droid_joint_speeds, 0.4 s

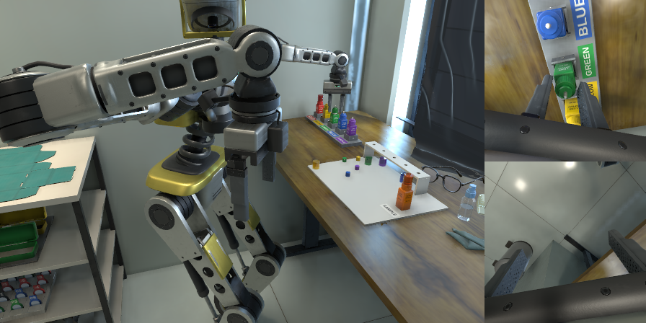R joints 33 101 -13 127 -70 100 -145, 282 -370 287, 0 0 -100, 0 100 0, 110. L joints 117 104 -124 73 86 -81 72, 246 671 95, 0 0 -100, -98 -19 0, 34. Torso joints 382. Base. Camera 451 -810 569, -36 82 -44, 92 38 -3

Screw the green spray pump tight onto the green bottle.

[-0.01, -0.01, 0.02, -0.01, 0.01, 0.02, 0.00, 0.00, 0.05, 0.01, -0.01, 0.01, -0.03, -0.03, -0.01, 0.82, -0.004, 0.000, 0.000, 0.000]
